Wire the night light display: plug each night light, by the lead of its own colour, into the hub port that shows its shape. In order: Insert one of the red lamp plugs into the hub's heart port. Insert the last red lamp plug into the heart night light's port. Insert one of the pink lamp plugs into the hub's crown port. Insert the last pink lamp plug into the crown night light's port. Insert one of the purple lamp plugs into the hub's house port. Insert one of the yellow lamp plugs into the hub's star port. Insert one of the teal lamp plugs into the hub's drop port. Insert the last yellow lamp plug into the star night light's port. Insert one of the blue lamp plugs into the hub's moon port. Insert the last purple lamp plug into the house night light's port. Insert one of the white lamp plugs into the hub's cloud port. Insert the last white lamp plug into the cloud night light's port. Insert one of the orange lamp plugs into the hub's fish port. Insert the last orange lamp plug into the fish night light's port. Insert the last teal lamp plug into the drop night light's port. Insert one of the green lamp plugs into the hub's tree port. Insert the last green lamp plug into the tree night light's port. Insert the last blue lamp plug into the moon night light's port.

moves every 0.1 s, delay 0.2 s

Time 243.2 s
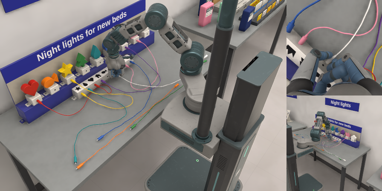C542 R460754576505599514436514424003t500481657i485500629m500503646r522500597e513648549

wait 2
R499500502
R498499504
R497499505
R496500504
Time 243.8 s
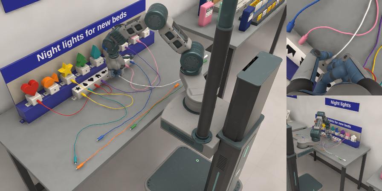C542 R460754576505599514436514424003t500481657i485500629m500503646r522500597e513648549

R496500503
R497499503
R497499503500501501500
R497500503
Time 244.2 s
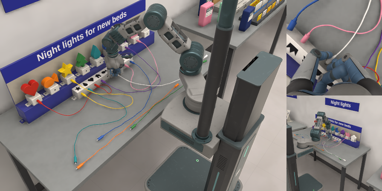C542 R458754578505599514436514424003t500481657i485500629m500503646r522500597e512649550

hold
hold
hold
hold
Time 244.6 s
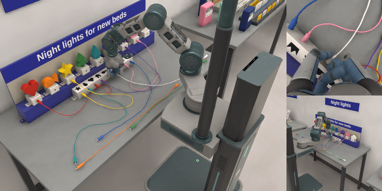C542 R458754578505599514436514425003t500481657i485500629m500503646r522500597e511649550

R498500501
R497500502
R496500503
R496499503
R497500503
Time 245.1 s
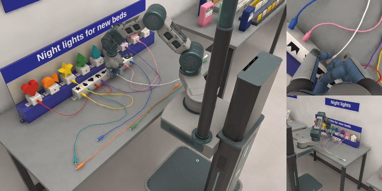C542 R457754579505599514436514425003t500481657i485500629m500503646r522500597e511650550

hold
hold
R499500501
R500500499
hold
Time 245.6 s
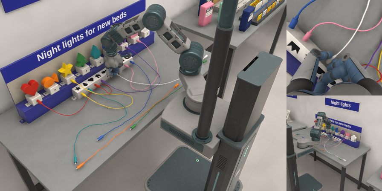C542 R457754579505599514436514425003t500481657i485500629m500503646r522500597e510650551

hold
Rt500487500m500491496
Rt500491497m500489492
Rt500491497
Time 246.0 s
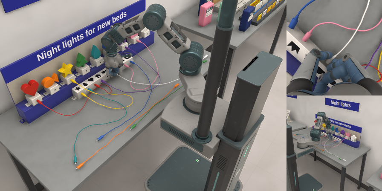C542 R457754579504599514435513425003t500481657i485500629m500503646r522500597e511650550

Rt500489499
Rt500488502
Rt500491503
hold
